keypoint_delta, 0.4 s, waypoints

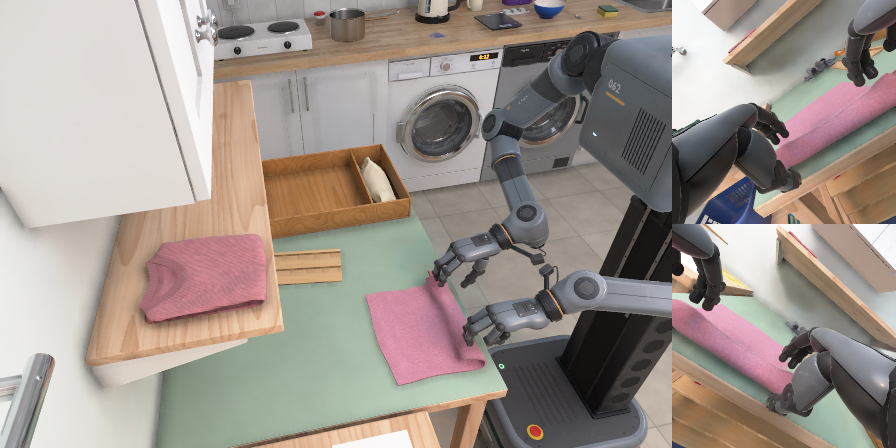R 241 833 770, -40 91 -11, -89 -41 -17, 53, tips 17 12 124, 27 82 125, 6 82 125, -13 40 66. L 273 834 607, -41 91 -3, 89 41 18, 54, tips 16 -11 123, 27 -82 124, 6 -82 124, -13 -40 66. Base. Camera 1699, -3 64 77, 100 5 0

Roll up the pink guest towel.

R491514498524507506496503500t500493500i501507500m500507500r500500499 L491514499525505504497502499t500507500i501493500m500493500r500500500 B500500500
